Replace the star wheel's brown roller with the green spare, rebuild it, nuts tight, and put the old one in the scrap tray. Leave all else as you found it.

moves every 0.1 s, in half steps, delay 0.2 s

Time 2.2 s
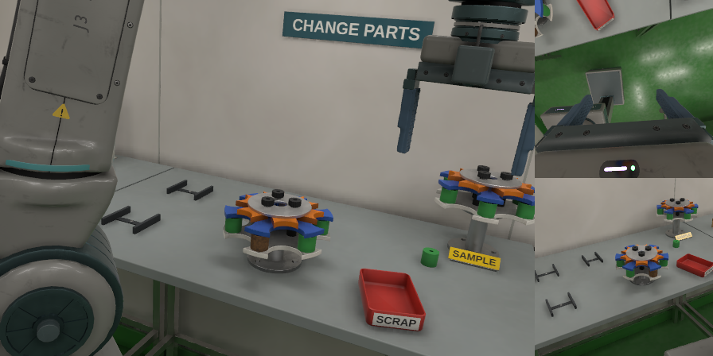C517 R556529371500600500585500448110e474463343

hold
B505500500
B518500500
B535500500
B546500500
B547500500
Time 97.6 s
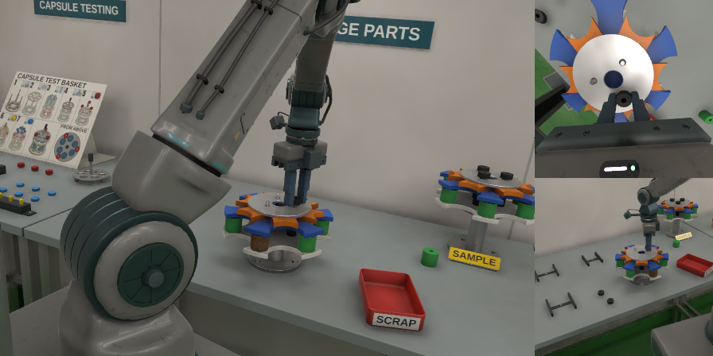C517 R522584471501600499560500580025e516483394

R498492502502378500500
R498490502504376500500
R498490502502384500500
R498490502502428500500
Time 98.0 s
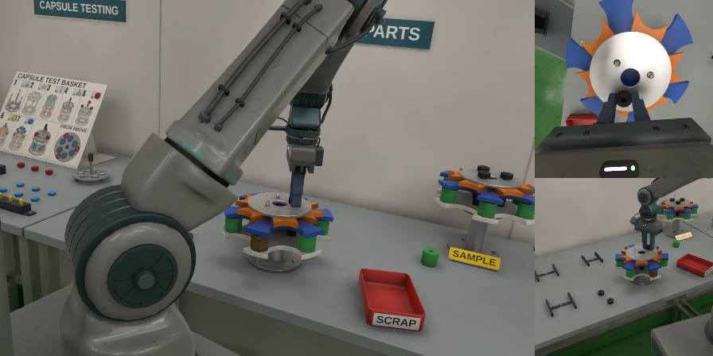C517 R522584471501600499476501597025e524488392

R498490502502474502510
hold
R500494498502500500500
hold
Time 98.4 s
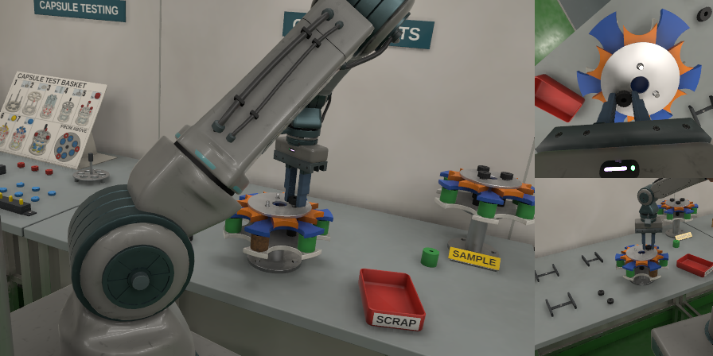C517 R522583472500600499436500577035e527489391

R500502500500508500500
R498502500500550502500e488494504
R498502500498596502500
R500502498498618502500
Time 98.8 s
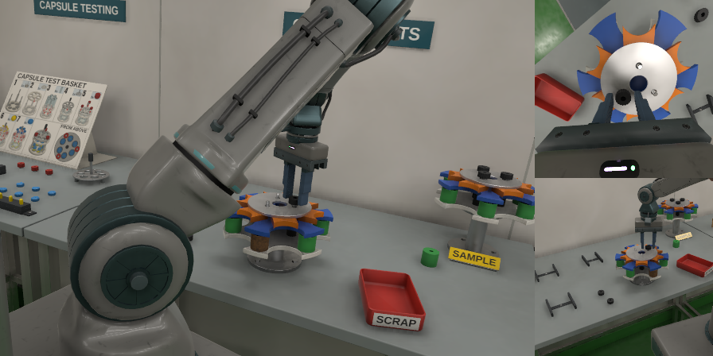C517 R522583472500600500441500581035e526489391

R500500500498622500500
R500500498498622500500
R500500500500622500500e466482512
R500500500500622502500
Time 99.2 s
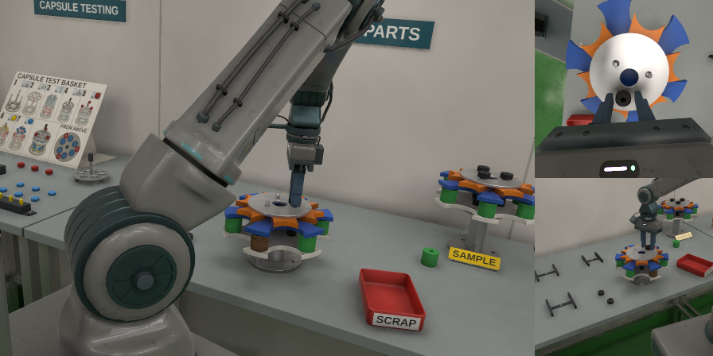C517 R522583472500600500522500598035e517484394

R500502498500622502500
R500500500498622500500
R500500500498622500500
R500500500498622502500
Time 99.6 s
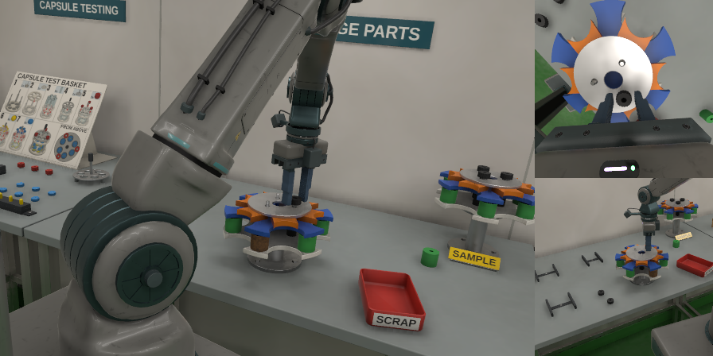C517 R522583472500600500590500544035e510480396

R500502498500622502500
R500500500500622500500
R500500500498622500500e474494510
R500500500498622500500
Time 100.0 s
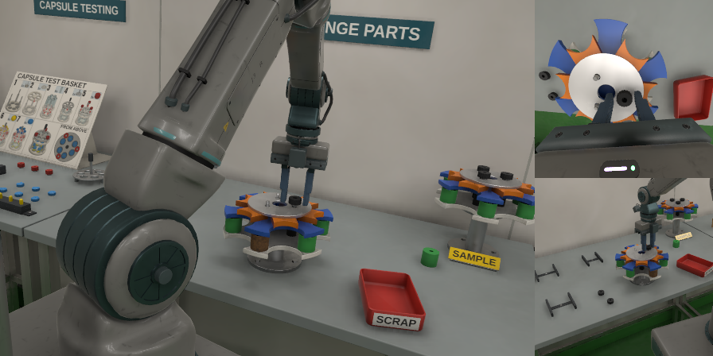C517 R522583472500600500590500457035e503478399

R502502498498622500500
R500500500500622500500
R500500500500622500500
R500500500500622500500
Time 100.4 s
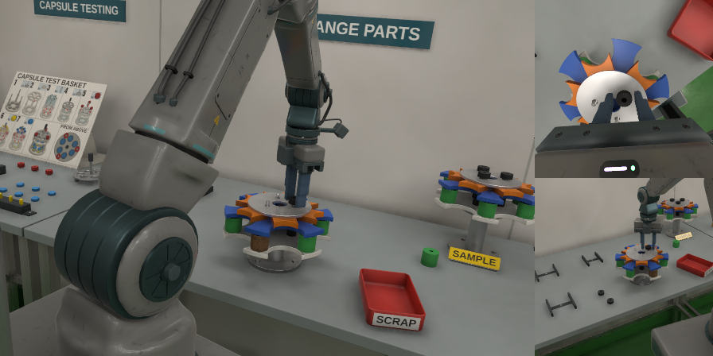C517 R522583472500600500534500406035e499478401

R500500500500622500500
R500500500500622500500e478500510
R500500498500622500500
R500500498500624500500
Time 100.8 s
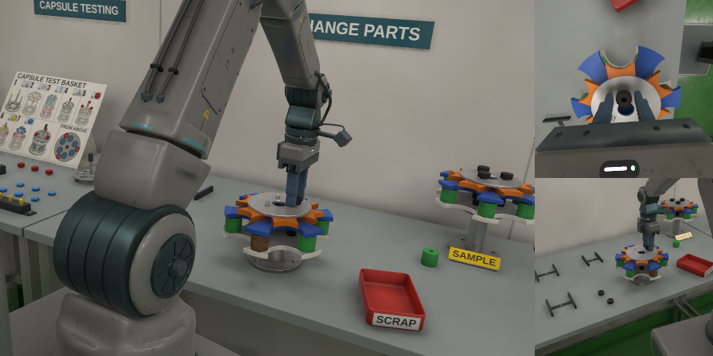C517 R522583472500600500439500421035e491477404

R500500500498614500500
R500502500498572500500
R500502500500528500500
hold
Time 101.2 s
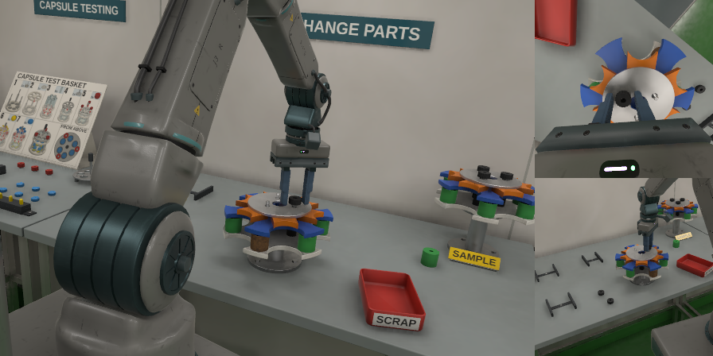C517 R522583472500600500400500492035e486478407

R500498500
R500500500500498500464
hold
hold
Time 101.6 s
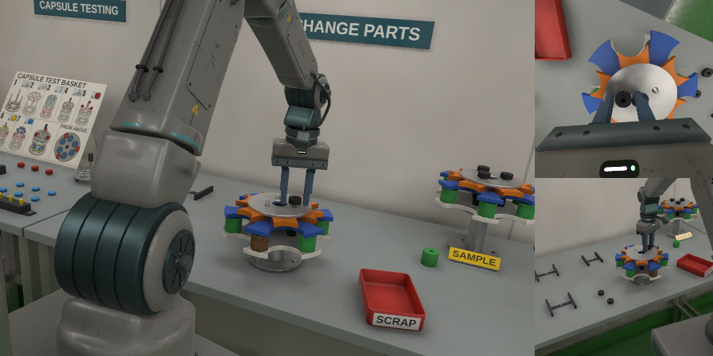C517 R522583472500600500400500498035e486478407

hold
R500498500500492500500
R500498500500450500500
R500498500500406500500
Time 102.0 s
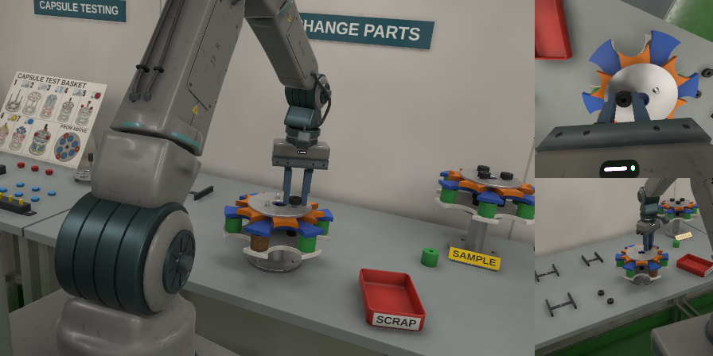C517 R522583472500600500400500497025e486478407

R498498500500382500500
R498498500502378500500
R498498500502378500500e532500484
R498498500500378500500
